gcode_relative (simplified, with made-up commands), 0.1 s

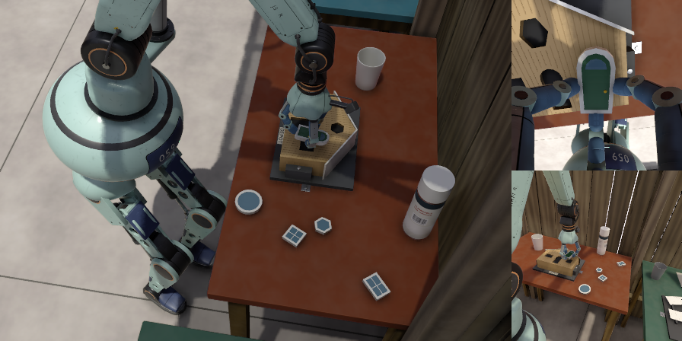R 361 117 920, 1 -1 -100, -33 -94 1, 37, tips 0 -28 145, 23 13 145, -23 12 146. Base. Camera 671 -666 1968, -28 50 -82, 87 49 0

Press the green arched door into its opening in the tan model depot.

G91 G1 X-10.4 Y12.9 Z-1.4 A0.0 B-0.1 C2.4 S22.6
